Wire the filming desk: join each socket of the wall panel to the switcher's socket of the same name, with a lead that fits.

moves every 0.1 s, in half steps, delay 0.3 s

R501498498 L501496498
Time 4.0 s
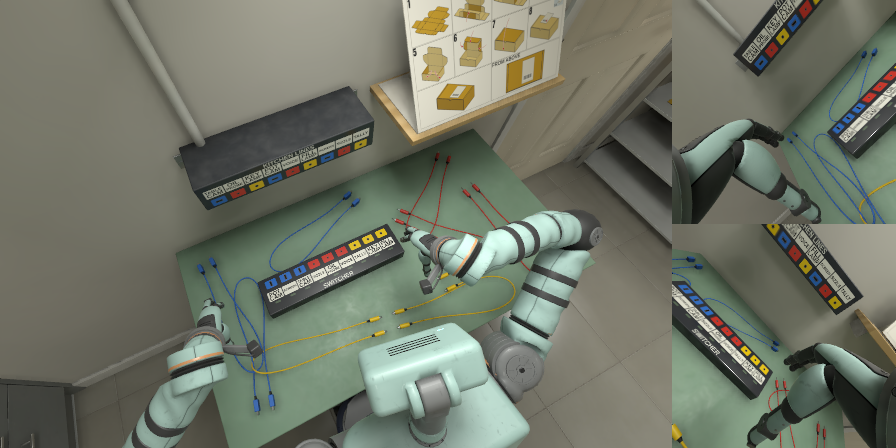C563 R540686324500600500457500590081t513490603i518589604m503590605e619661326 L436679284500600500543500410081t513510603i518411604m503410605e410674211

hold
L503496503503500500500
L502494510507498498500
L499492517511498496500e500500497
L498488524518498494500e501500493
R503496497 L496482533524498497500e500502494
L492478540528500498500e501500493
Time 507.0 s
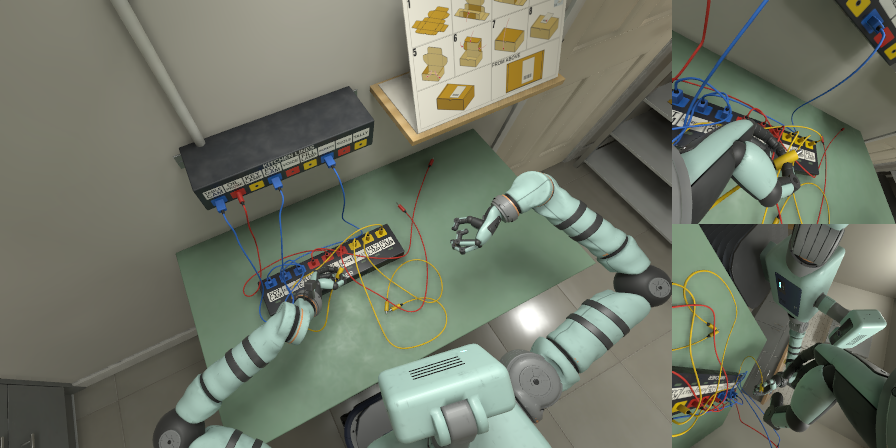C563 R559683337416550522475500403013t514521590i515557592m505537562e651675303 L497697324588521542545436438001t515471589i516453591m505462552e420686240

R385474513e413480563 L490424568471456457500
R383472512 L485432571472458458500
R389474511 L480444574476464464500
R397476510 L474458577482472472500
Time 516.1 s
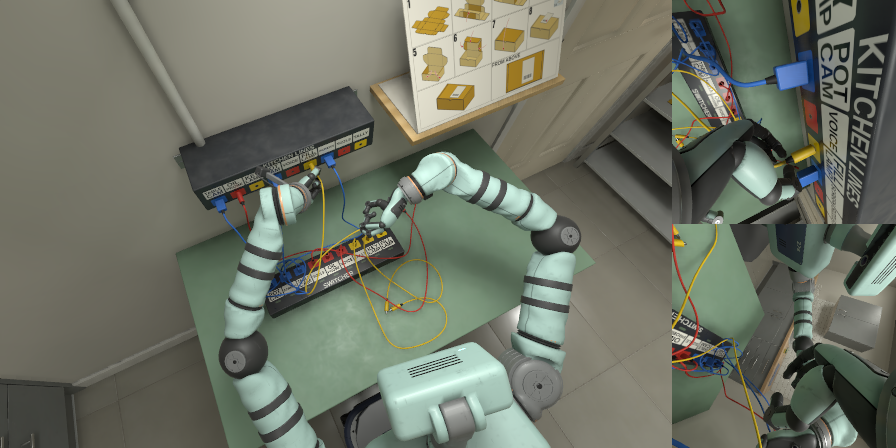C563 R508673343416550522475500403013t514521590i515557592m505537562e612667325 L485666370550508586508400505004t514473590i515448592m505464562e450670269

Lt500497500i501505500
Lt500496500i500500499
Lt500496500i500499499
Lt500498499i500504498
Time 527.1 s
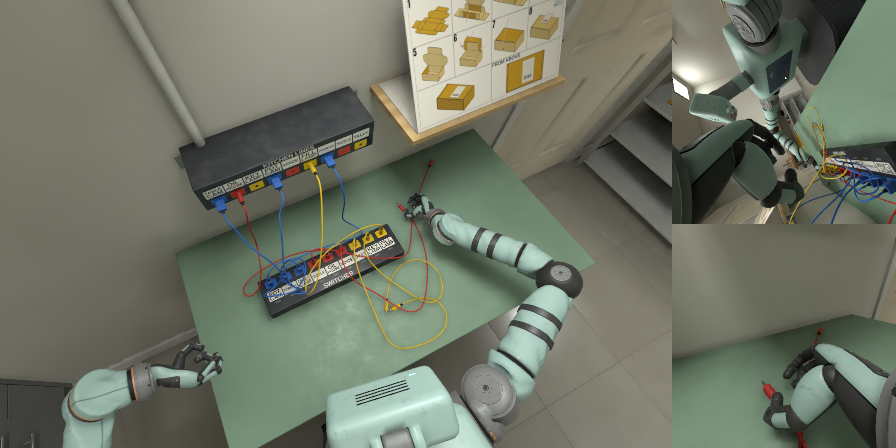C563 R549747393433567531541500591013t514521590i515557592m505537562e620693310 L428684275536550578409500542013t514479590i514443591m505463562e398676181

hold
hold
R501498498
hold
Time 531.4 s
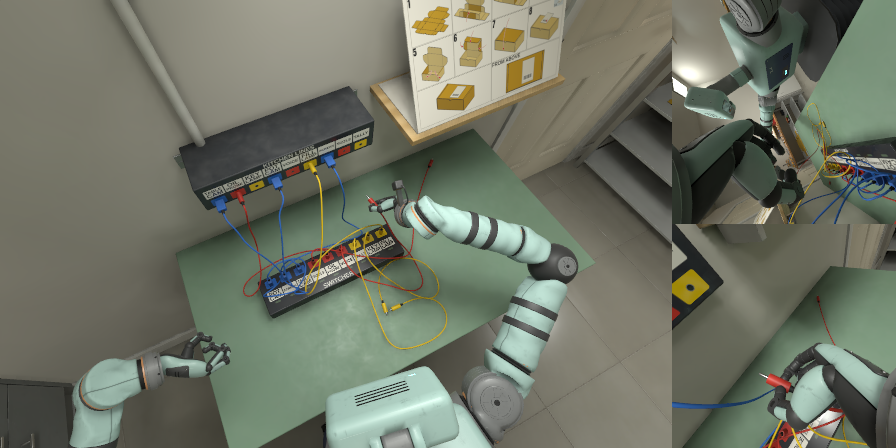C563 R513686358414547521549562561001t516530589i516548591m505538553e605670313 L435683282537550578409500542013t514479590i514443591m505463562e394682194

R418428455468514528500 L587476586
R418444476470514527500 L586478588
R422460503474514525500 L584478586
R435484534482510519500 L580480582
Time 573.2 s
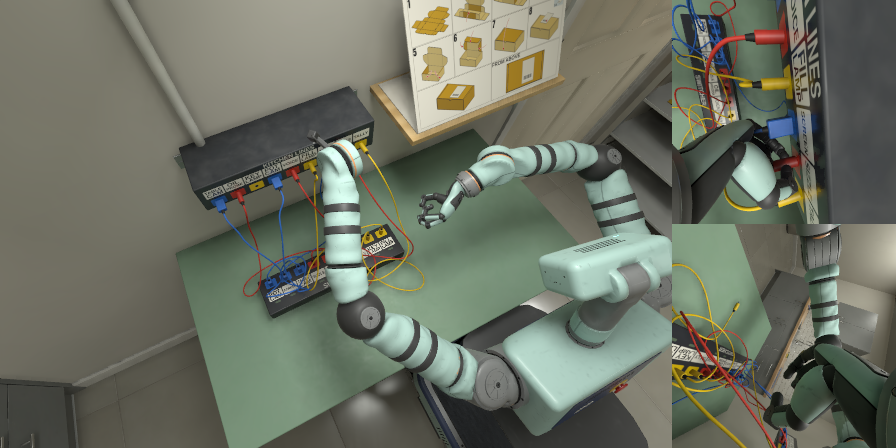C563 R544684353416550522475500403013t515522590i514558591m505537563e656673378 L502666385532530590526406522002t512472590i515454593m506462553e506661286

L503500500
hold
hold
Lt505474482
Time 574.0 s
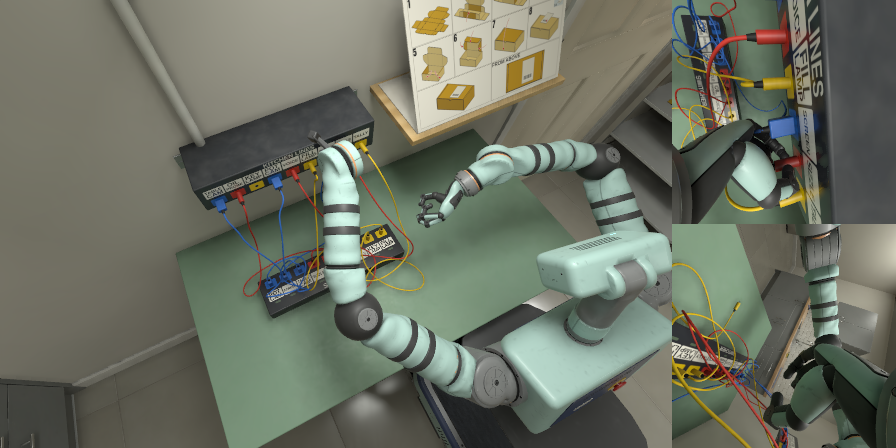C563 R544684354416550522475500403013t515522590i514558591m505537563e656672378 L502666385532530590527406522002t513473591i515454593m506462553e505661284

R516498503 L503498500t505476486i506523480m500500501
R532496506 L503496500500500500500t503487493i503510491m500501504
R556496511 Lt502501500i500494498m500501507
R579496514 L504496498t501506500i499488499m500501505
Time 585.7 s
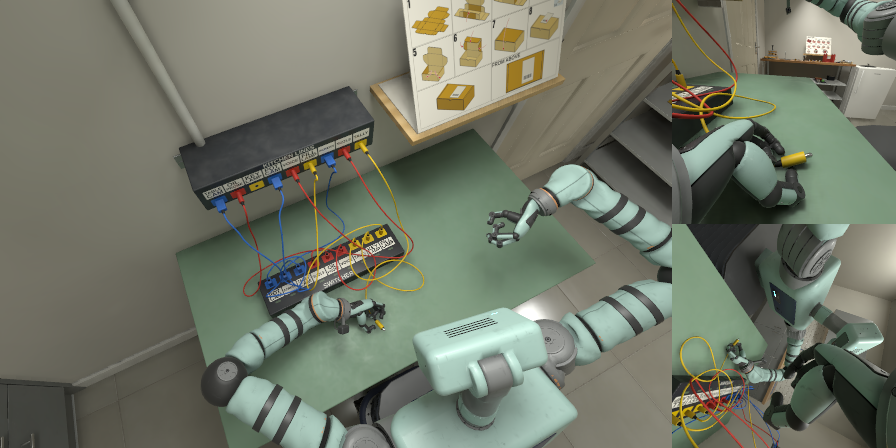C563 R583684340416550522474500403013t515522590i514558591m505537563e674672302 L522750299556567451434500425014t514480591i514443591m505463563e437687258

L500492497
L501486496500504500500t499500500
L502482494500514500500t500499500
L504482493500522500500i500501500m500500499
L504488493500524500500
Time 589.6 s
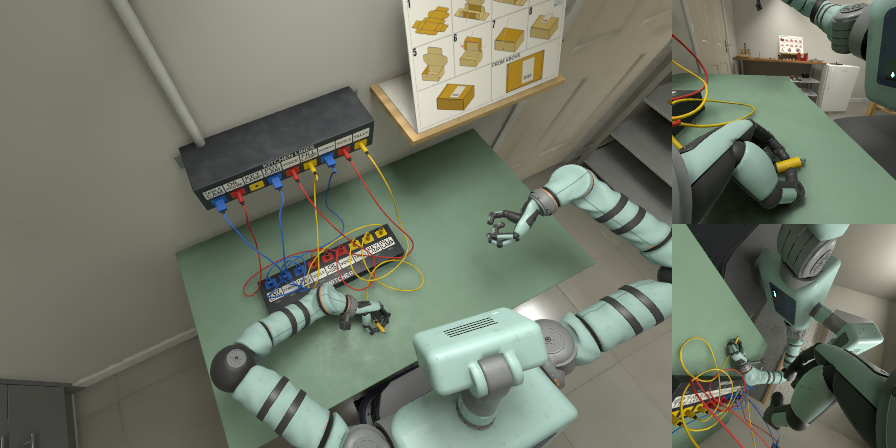C563 R583684340416550522474500403013t515522590i514558591m505537563e674672302 L525750296545567441420500440004t515477590i516456591m505464562e440688264

hold
Lt501481489
Li504517487m500500497
hold
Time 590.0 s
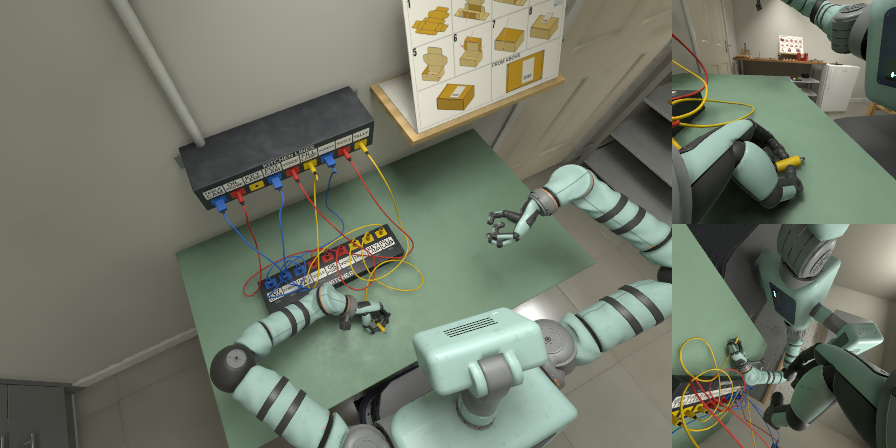C563 R583684340416550522474500403013t515522590i514558591m505537563e674672302 L525750296545567441420500440004t516475591i516456591m505462560e440688264

hold
Lm500500498
hold
hold
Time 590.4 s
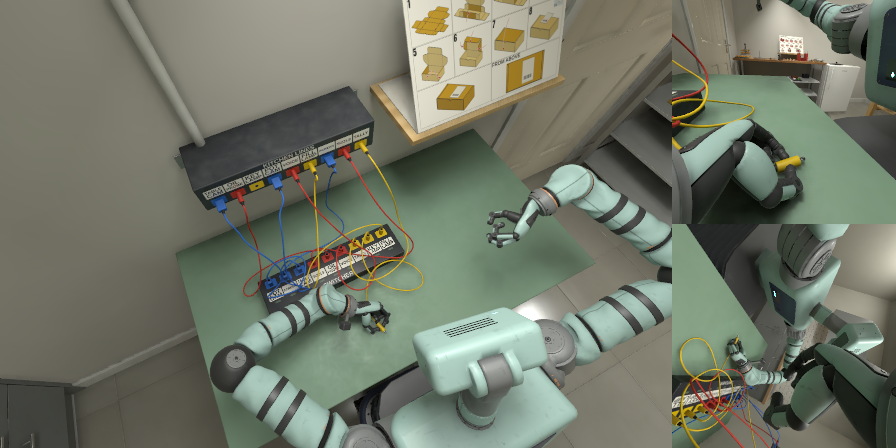C563 R583684340416550522474500403013t515522590i514558591m505537563e674672302 L525750296545567441420500440004t516475591i516456592m505461558e440688264

L501492496m500500498
L502482491
L503464484t500484490m500500498
L502448478t500488493i503514490m500500498
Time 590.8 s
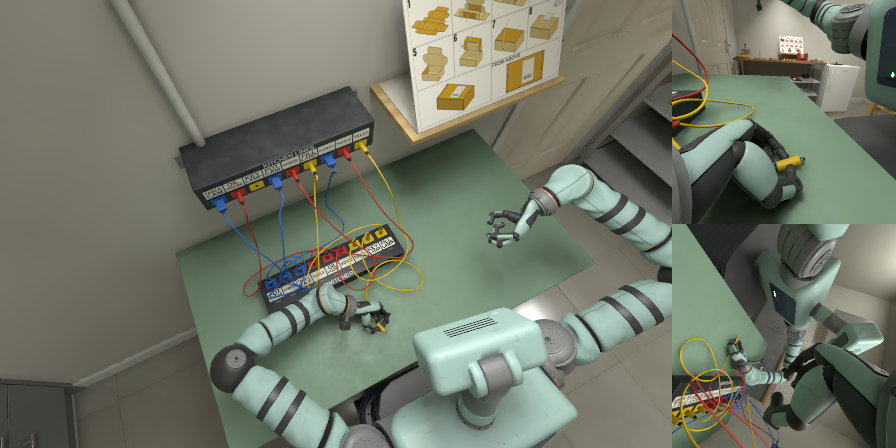C563 R583684340416550522474500403013t515522590i514558591m505537563e674672302 L525750296545567441420500440004t516474591i516455592m505461557e440687264

L496436471507504501500t499492495i502511492
L486426464517510501500t500490494i503512491
L469420466531516503500t500488493i503514489m500501499
L455420470545524506500t501486492i503516488m500501499
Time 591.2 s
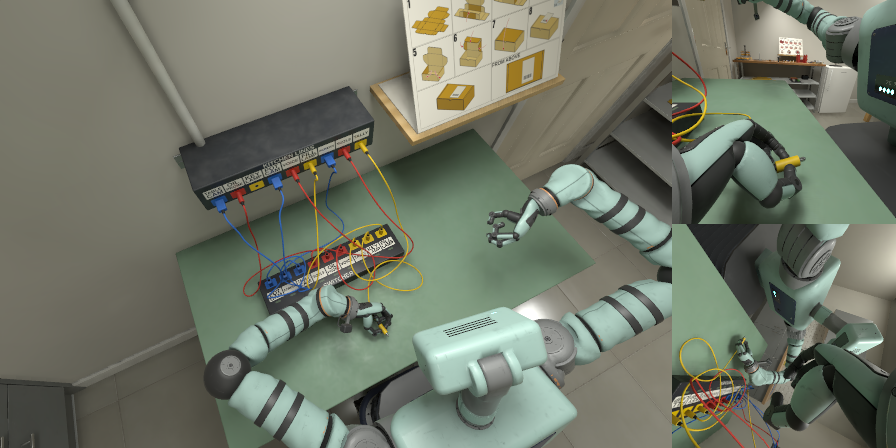C563 R583684340416550522474500403013t515522590i514558591m505537563e674672302 L525740291544569442420501441004t515474591i516455593m505461554e439680258

L444418474555530509500t501484491i504517486
L439416480561534512500t502482490i505519485m500501499
L436418486559538513500
L435420487558538515500
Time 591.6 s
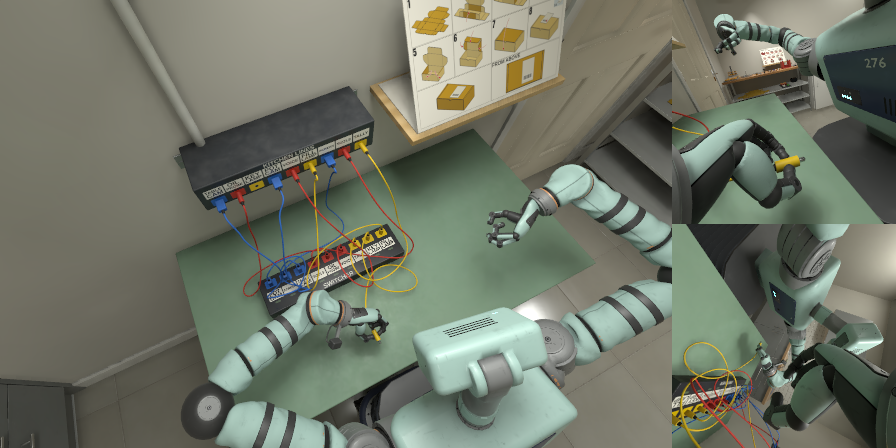C563 R583684340416550522474500403013t515522590i514558591m505537563e674672302 L515723286532587461411514457003t515474590i516455592m505461553e435671240

L435420493558540518500
L437420497559540520500
L438422503556540521500
R497496497 L440424507554542522500
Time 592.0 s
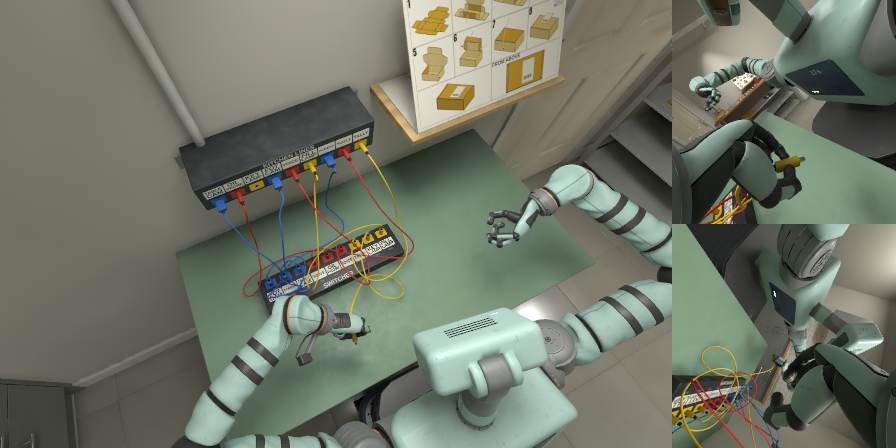C563 R583683340416550522474500403013t515522590i514558591m505537563e674672302 L501706284515599499401515492003t515474591i516455592m505462552e434669223

R485494496 L440426512553542524500
R472492492 L442428516553542527500
R449490489 L444432521551542530500e507486498
R425484484 L448436524548540530500
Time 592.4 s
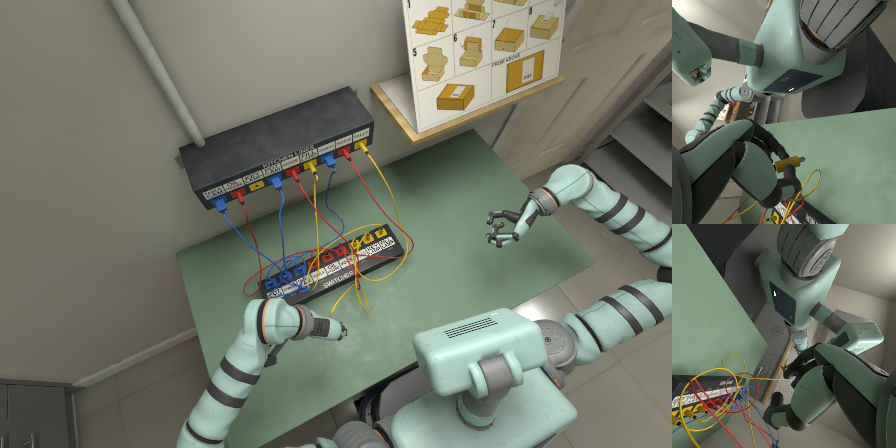C563 R582683340416550522474500403013t515522590i514558591m505537563e674672304 L487689287504593537403494525003t515474591i516455592m505462552e435668216

R408480483 L451440530547540531500
R396478481 L452444535544542534500
R390478478e426520592 L457446539543542536500
R390476476 L460448545542542538500
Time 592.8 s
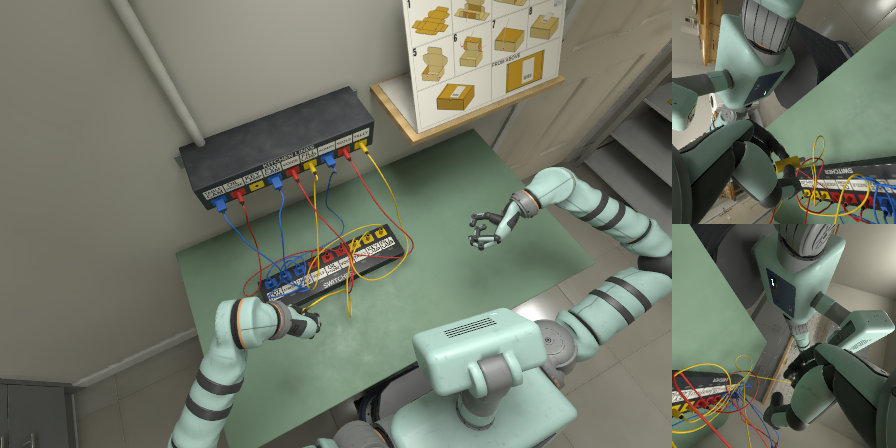C563 R566681337417551522475500403013t515522590i514558591m505537563e667677317 L475675293502573568420460545003t515474591i516455592m505462552e436666216

R390474476 L463452550541542542500
R389476477 L469458555539542543500
R389478477 L476466563537542546500
R389478477 L482472571535542548500e512478536
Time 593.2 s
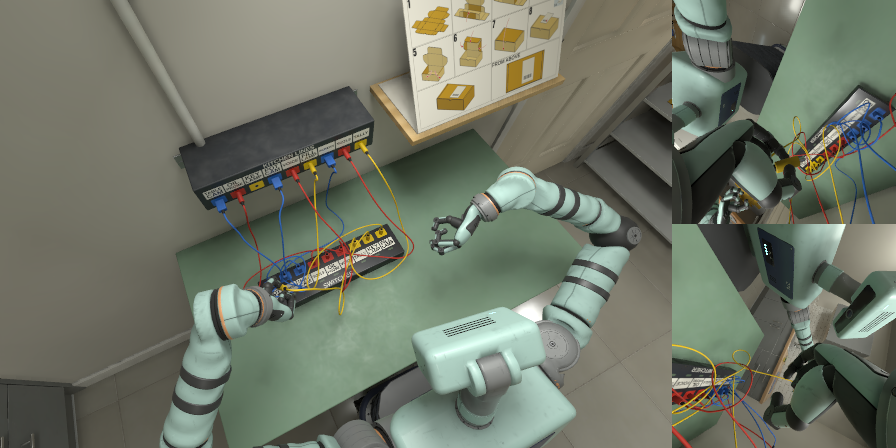C563 R542676332417551522475500403013t515522590i514558591m505537563e648679336 L466664304510551586453427549003t515474591i516455592m505462552e438662221

R390476478 L491480576533542548500e511482540
R392476477 L497490578528540550500e510488547
R390478478 L496504583522534542500
R392478480 L490516586517524533500
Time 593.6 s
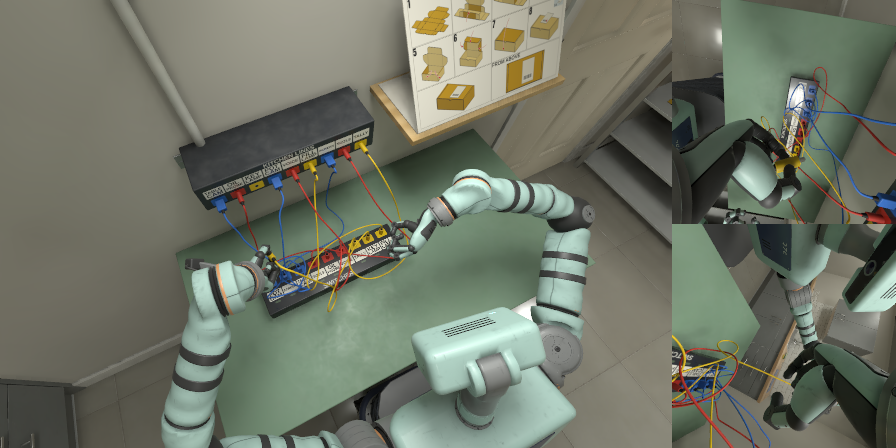C563 R516671328417551522475500403013t515522590i514558591m505537563e624674344 L462657320525534591497407536003t515474591i516455592m505462552e440658229

R402480480 L480526585510514519500
R416482482 L472530581505506509500
R441486487 L472530571
R465490492 L477526559
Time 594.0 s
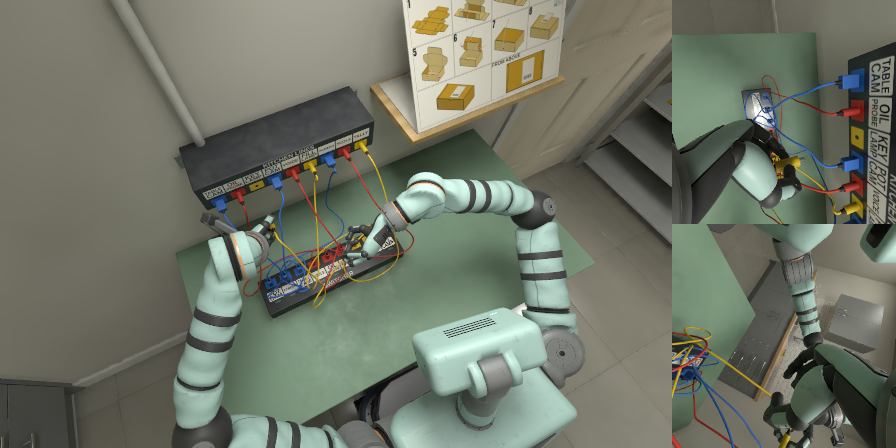C563 R493667323417551522475500403013t515522590i514558591m505537563e601668342 L460661338535531589526406522003t515474591i516455592m505462552e442658240

R485492496 L487518541
L492510525
L498502512t501484491i504518485
Lt501489494i503514489
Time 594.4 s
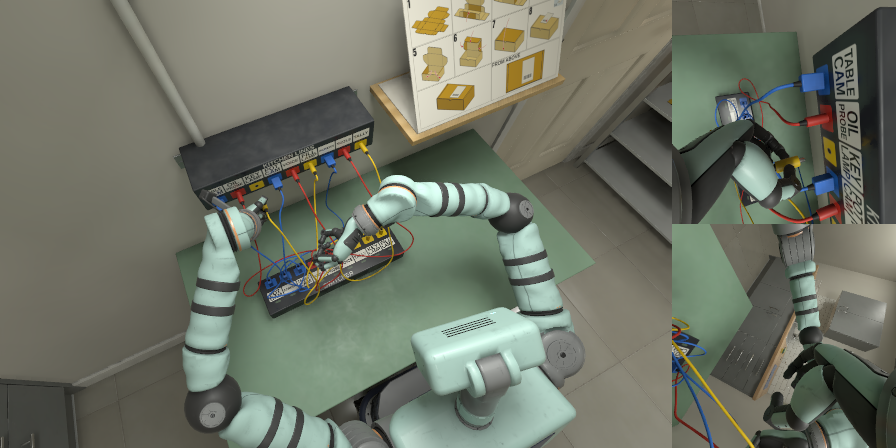C563 R483666321417551522475500403013t515522590i514558591m505537563e591666340 L454667351535530589528406521003t515474591i516455592m505462552e444660250

Lt500493497i502510493m500500499
hold
hold
Lt501493496m500500501
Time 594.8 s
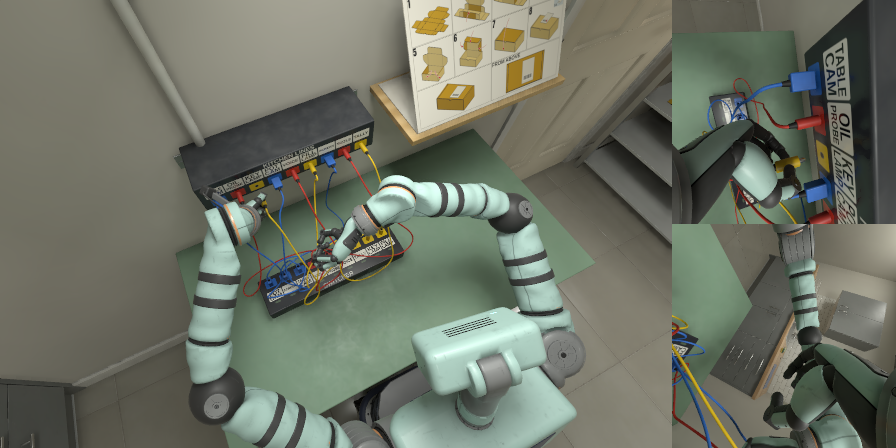C563 R483665321416550522474500403013t515522590i514558591m505537563e591666340 L453667353535530589528406521003t515474591i516455592m505462552e444660251

L504496498
R506496500
hold
L504496498
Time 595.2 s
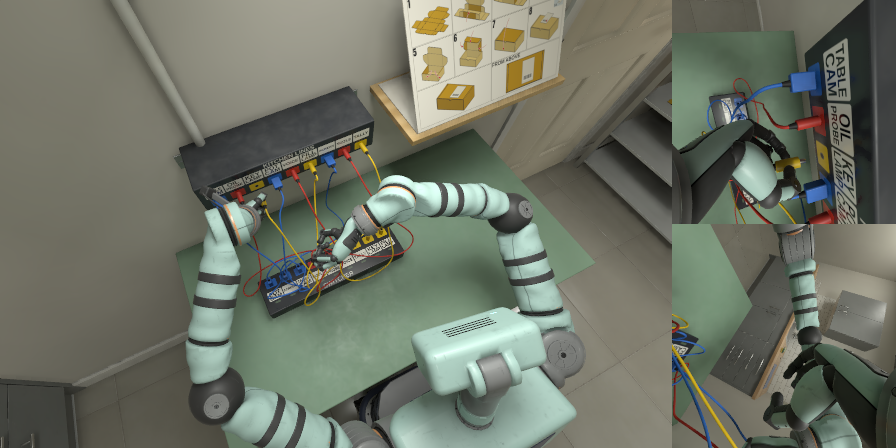C563 R483665321416550522474500403013t515522590i514558591m505537563e591666340 L453667353535530589528406521003t514474591i517455592m505462552e444660251

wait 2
L500496503500498500500
L498496509502494501500
L498494514502492501500
L497494519502490501500
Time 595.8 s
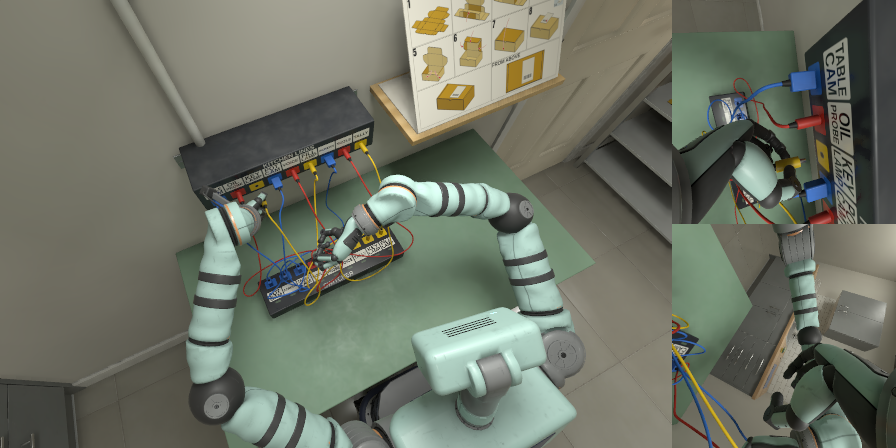C563 R483665321416550522474500403013t515522590i514558591m505537563e592666340 L453667353535530589528406521003t514474591i517455592m505462553e444660252

L496496520502492501500
L497496516
L498496509t501490495i501511493
L499496504t501489495i501512493
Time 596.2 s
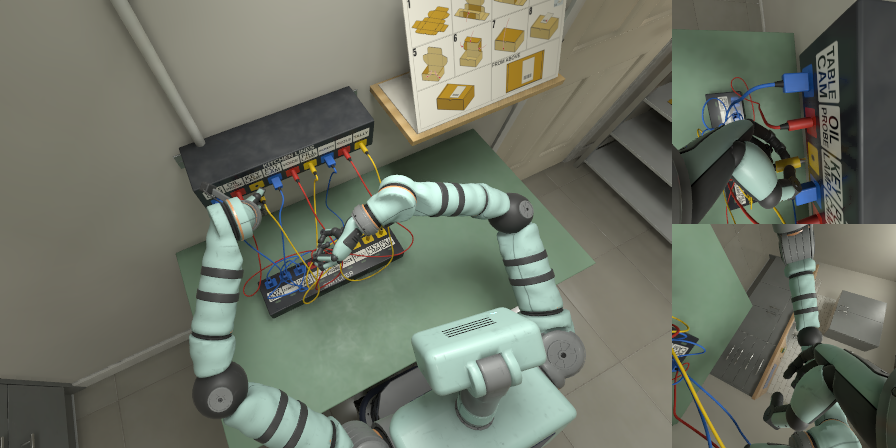C563 R483665321416550522474500403013t515522590i514558591m505537563e592666340 L452667357529530591527406522003t514474591i517455592m505462553e446660255

Lt502487494i502514491
L502496504t502485492i502515489
Lt503483491i503517488
Lt503481490i504518486
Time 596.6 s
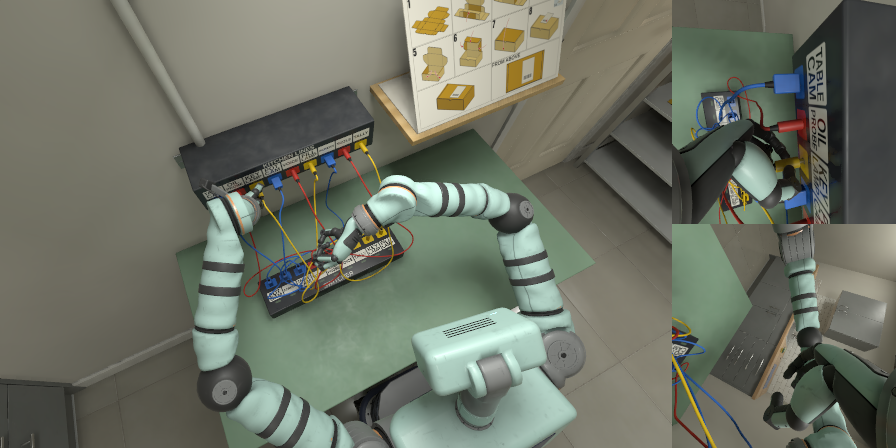C563 R483665321416550522474500403013t515522590i514558591m505537563e592666340 L451667359528529591527406522003t514474591i517455593m505462553e447660256

Lt503480488i504520484
Lt504477486i506522482
L502498504t504475483i506524478
L502498507t505474482
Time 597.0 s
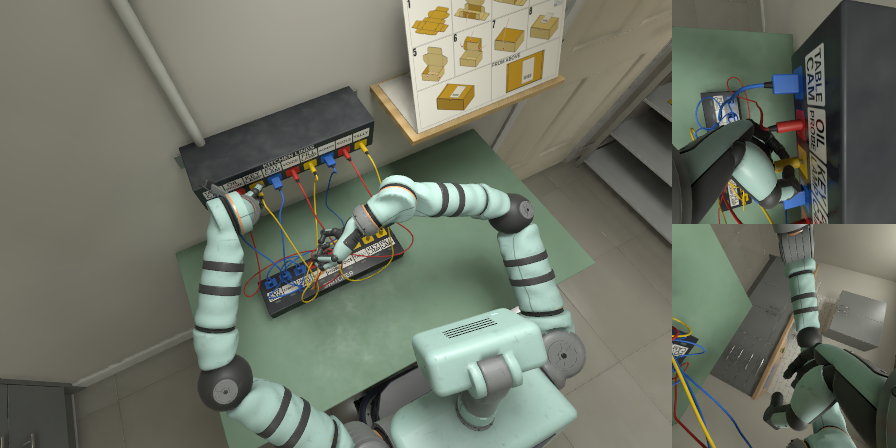C563 R483665321416550522474500403013t515522590i514558591m505537563e592667340 L450666359528529592527406522003t514474591i516455592m505462553e447660257

L499498510t505474482i507525477
L498498512
L497498516
L496498517
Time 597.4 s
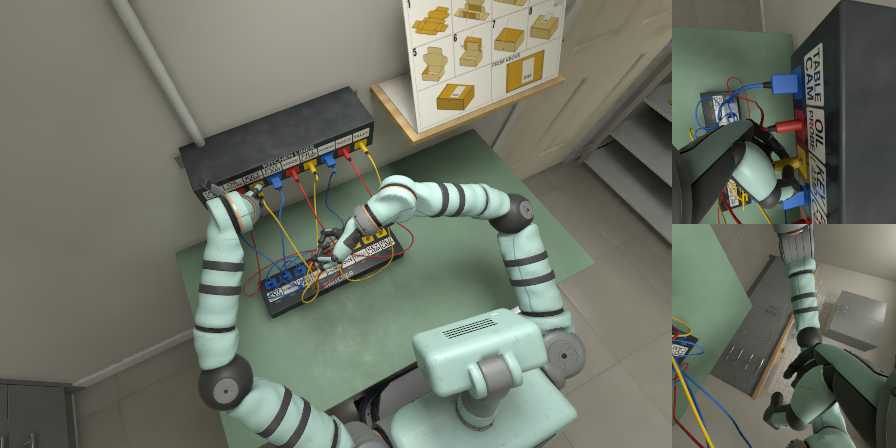C563 R483665321416550522474500403013t515522590i514558591m505537563e592667340 L450666359528529592527406522002t514473590i515454593m505462553e447660257

L497498516
L496500517
R500500503 L496500517
L497500516t506475482i507526475
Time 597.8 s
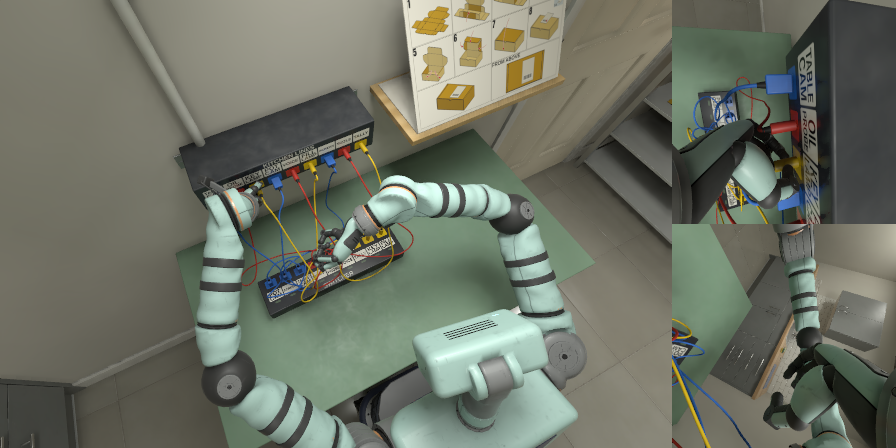C563 R483665321416550522474500403013t515522590i514558591m505537563e592667340 L450666361528529592527406522002t513472590i515454593m505462553e448660259

L500500506
L504500498
L505500497
hold
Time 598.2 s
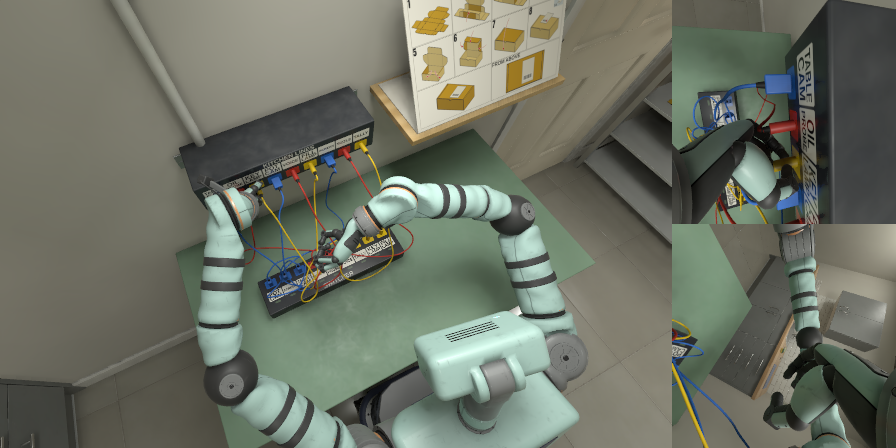C563 R483665321416550522474500403013t515522590i514558591m505537563e591667340 L450666361527529592527406522002t513472590i515454593m505462553e448660259

hold
hold
hold
hold
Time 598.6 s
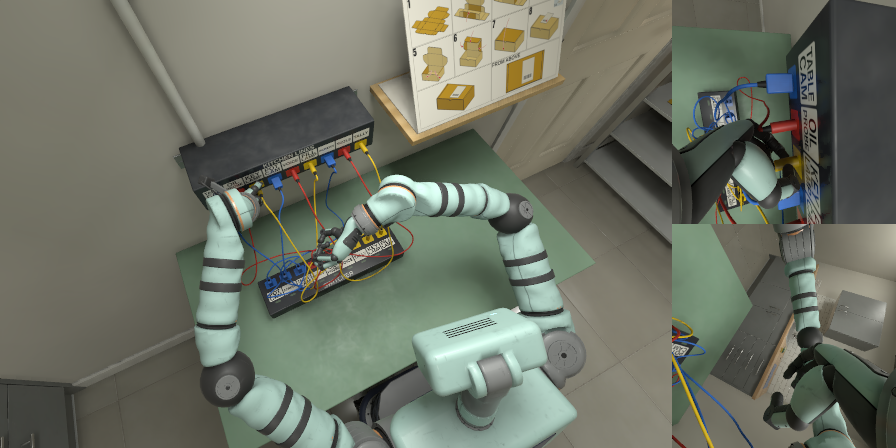C563 R483665321416550522474500403013t515522590i514558591m505537563e592667340 L450666361528529592527406522002t514472590i515454593m505462553e448660258

hold
L503500500500500500500
hold
hold
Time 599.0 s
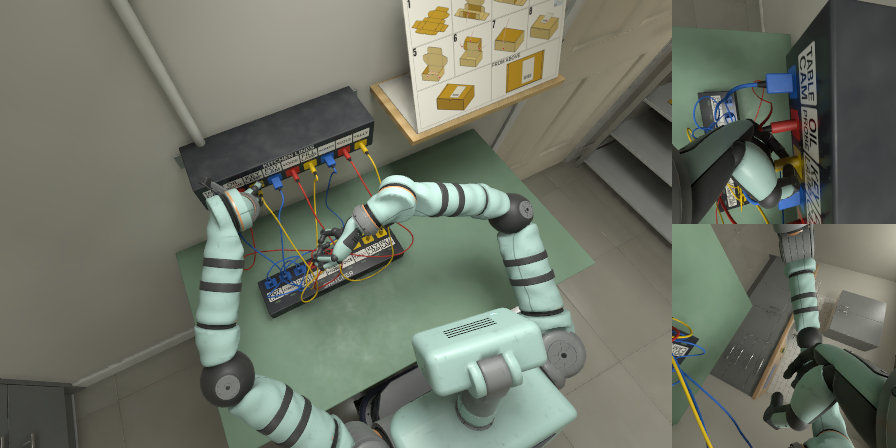C563 R483665321416550522474500403013t515522590i514558591m505537563e592667340 L450666361528529592527406522002t514472590i515454593m505462553e448660258

hold
hold
hold
hold
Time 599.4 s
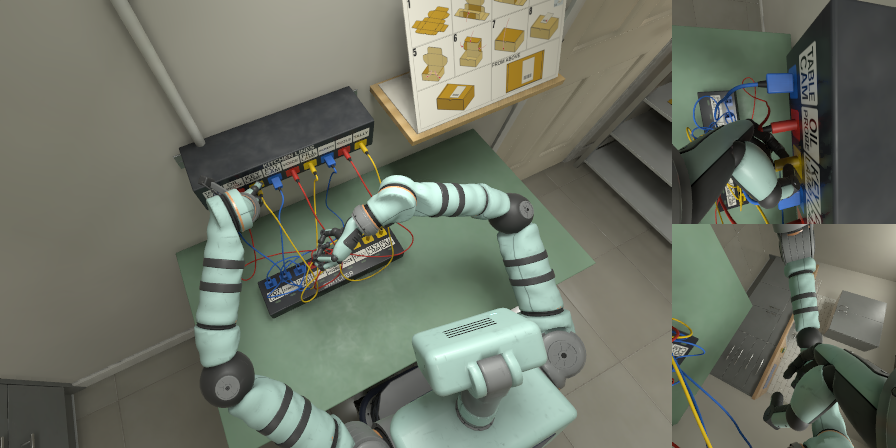C563 R483665321416550522474500403013t515522590i514558591m505537563e592667340 L450666361527529592527406521002t514473591i515454593m505462553e447660258

hold
hold
hold
hold
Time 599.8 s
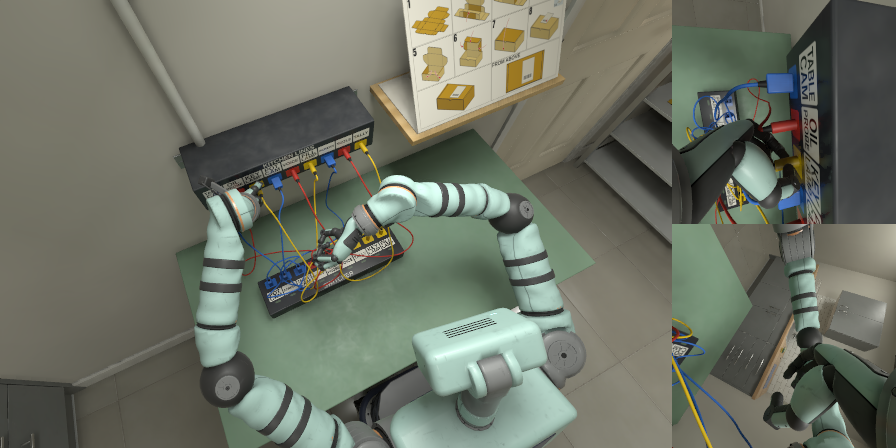C563 R483665321416550522474500403013t515522590i514558591m505537563e592667340 L450666361527529592527406521002t514473591i515454593m505462553e447660258

hold
hold
hold
R506498500 L503498500t505474482i507525477
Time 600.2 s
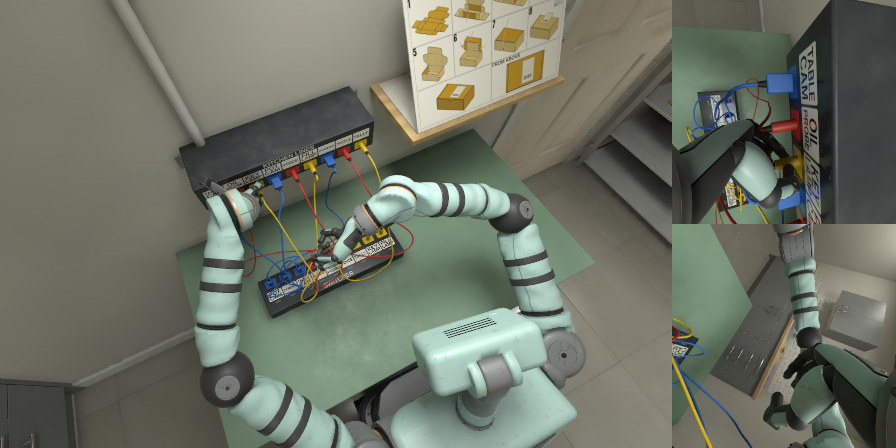C563 R483665321416550522474500403013t515522590i514558591m505537563e592667340 L450666361527529592527406521002t514473591i515454593m505462553e447660258

R519500503 Lt504476486i506523480m500500501
R536504507 L504496498t502487493i503510491m500501504
R567510514 L504496498500500500500t501501500i500494498m500501507
R593514520 L504496498t500506500i499489499m500501508
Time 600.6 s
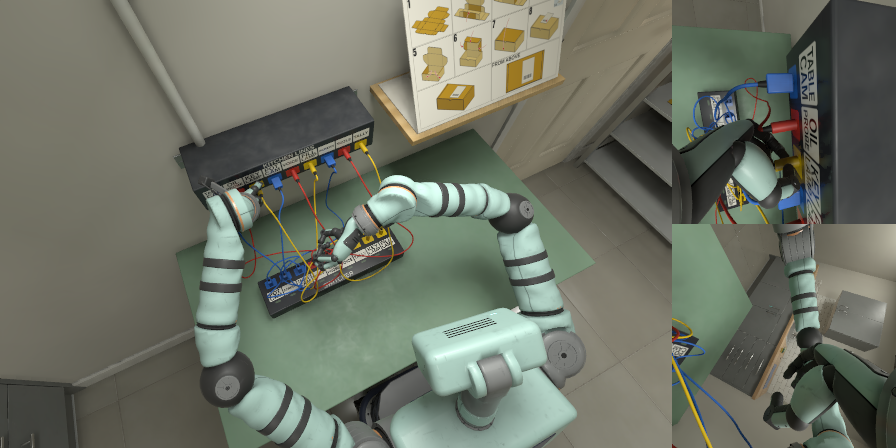C563 R484666321416550522474500403013t515522590i514558591m505537563e593667340 L450666361527529592527406522002t514473591i515454593m505462553e448660258

R613518524 L506496492t500507500i498487499m500500507
R622520526 L506496484i499489499m500500506
R623520528500498500500 L506490471t500502500i499493499
R622520526 L506482458i500499500
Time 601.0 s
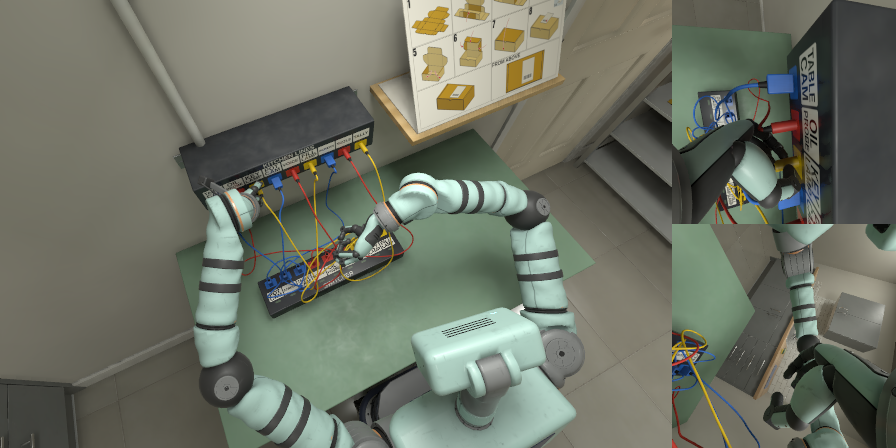C563 R503669326416550523474500403013t515522590i514558591m505537563e612671344 L450666360527529592527406522010t514477591i515445592m506464560e447660257

R623520525 L507468445500500497500i500502501m500500499
R623522525 L506454437498498493500i500503501
R623522525 L507442430490494484500
R623522528 L509436427483488470500i500502500
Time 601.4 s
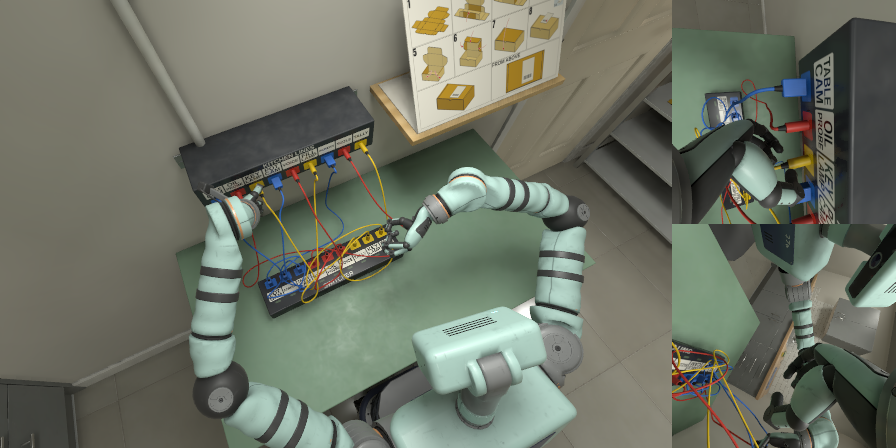C563 R527674332416549522474500403013t515522590i514558591m505537563e638679341 L451664353527529592526406522015t514479591i514440591m506464564e444659250

R622520529 L516440422478484458500i500501500e515470482
R620520528e576480415 L520450417474480450500
R613518524 L521470413471478444500
R598514520 L521494413469478443500
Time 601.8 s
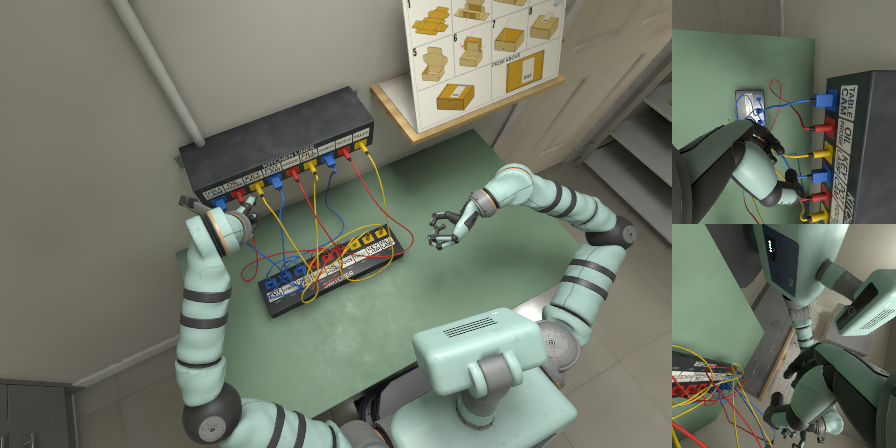C563 R554679338416549522474500403013t515522590i514558591m505537563e661681326 L453651338526532591508405531013t514479591i514442592m506464563e445653243

R571512515 L523518417469478443500
R543508510 L524536421471478444500
R522502505 L522554424471480444500
L522570427471480444500
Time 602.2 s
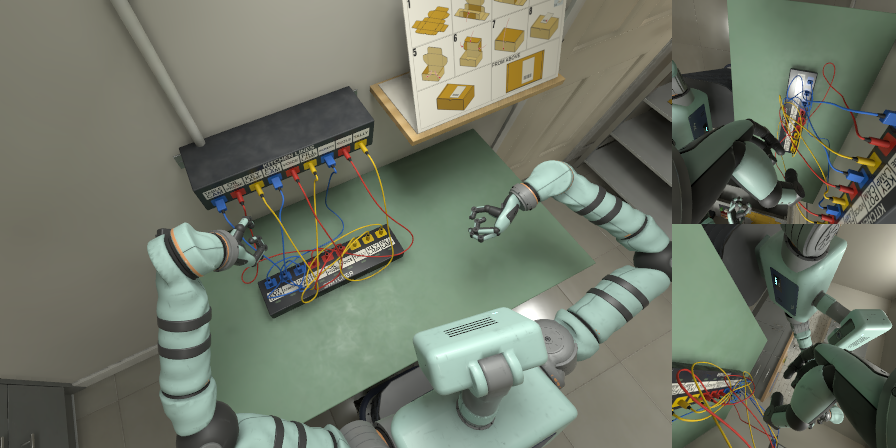C563 R577683344416549522474500403013t515522590i514558591m505537563e671675310 L458647319526540588464419547013t514479591i514443592m506464563e442656233

L523582433469478443500
L521588437469478443500
L517588446474482447500
L515580458476484454500
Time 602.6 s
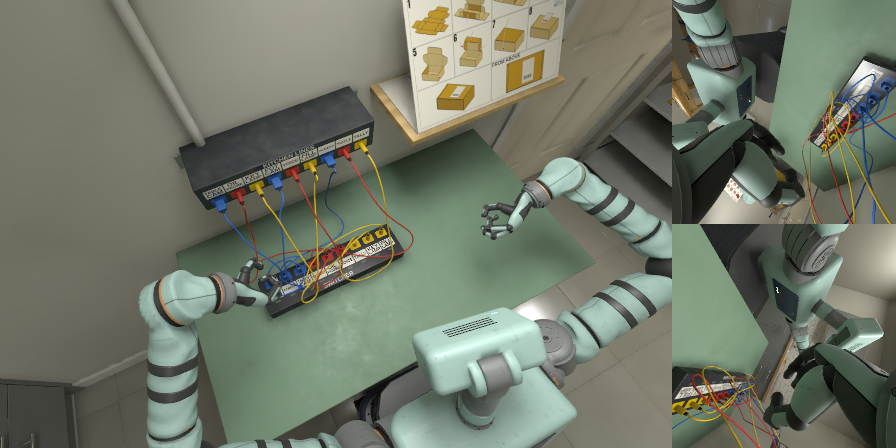C563 R581684345416550522475500403013t515522590i514558591m505537563e672674308 L463661303529546584428453551013t514479591i514443592m506464563e435668216

L510560472481488466500
L506538484488492480500
L502516491495496491500
L501502496
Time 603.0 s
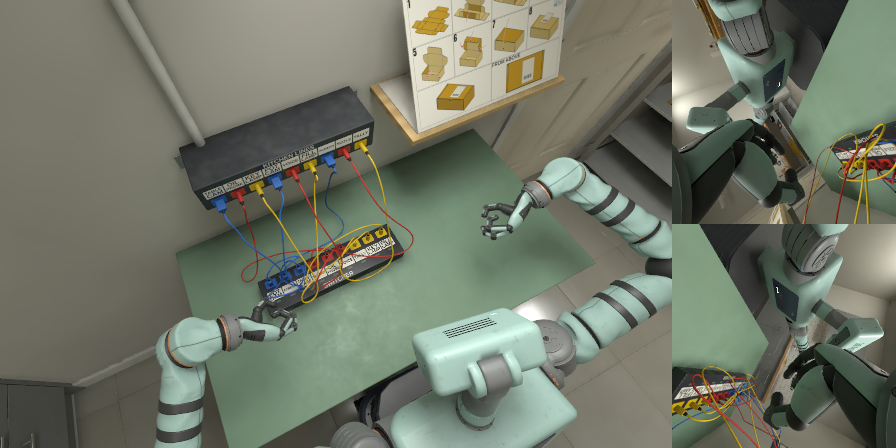C563 R581684345416550522475500403013t515522590i514558591m505537563e672674308 L467680292535549580410492544013t514479591i514443592m506464563e436676200

hold
L501498498
hold
hold
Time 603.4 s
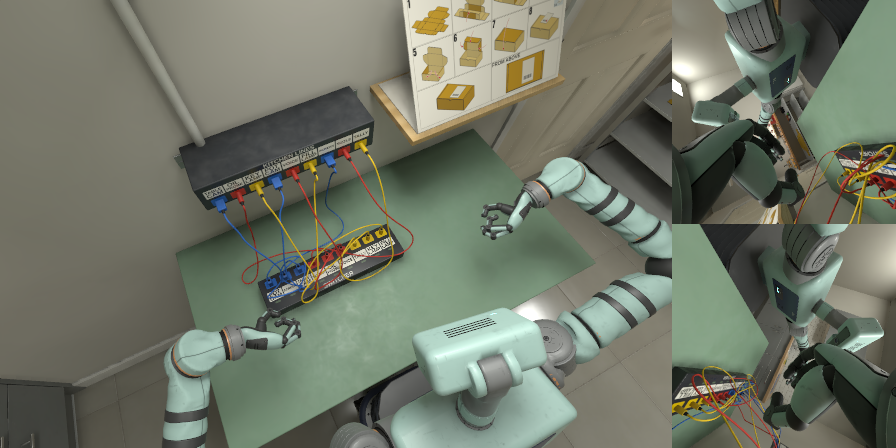C563 R581684345416550522475500403013t515522590i514558591m505537563e672674308 L467683291536549579409500542013t514479591i514443592m506464563e437677198

R500498497
L500498497
R500498497
hold
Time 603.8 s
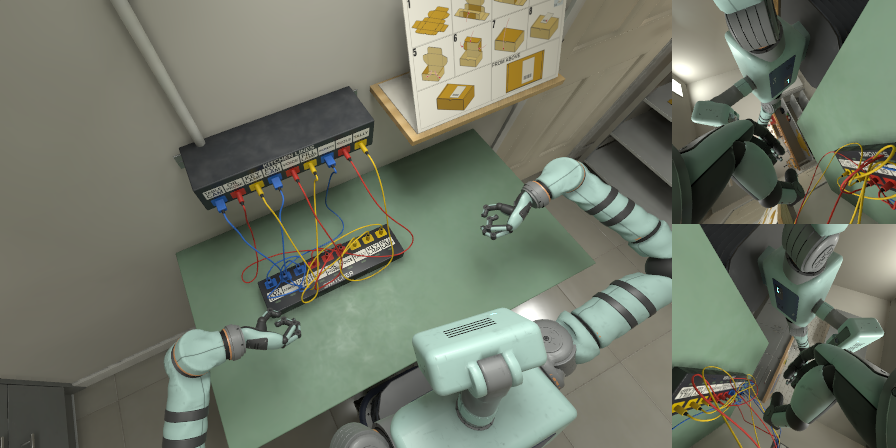C563 R581684345416550522475500403013t515522590i514558591m505537563e672674308 L467684291536550579409500542013t514479591i514443592m506464563e437677198

hold
hold
hold
hold
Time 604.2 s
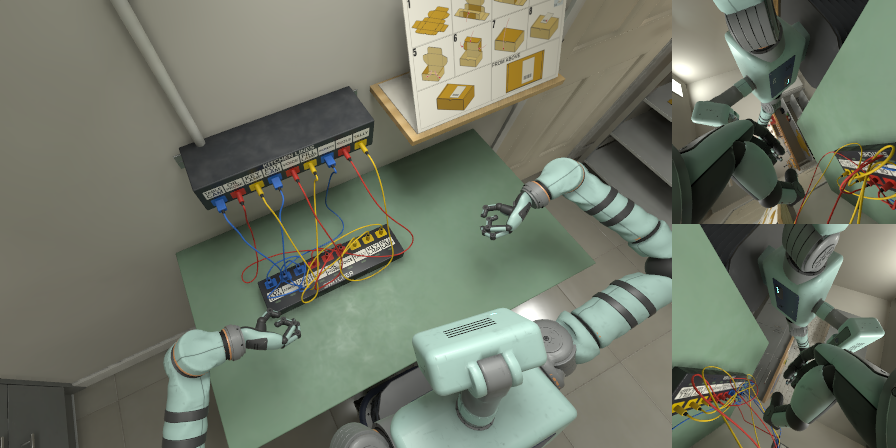C563 R581684345416550522475500403013t515522590i514558591m505537563e672674308 L467684291536550579409500542013t514479591i514443592m506464563e437677198

done
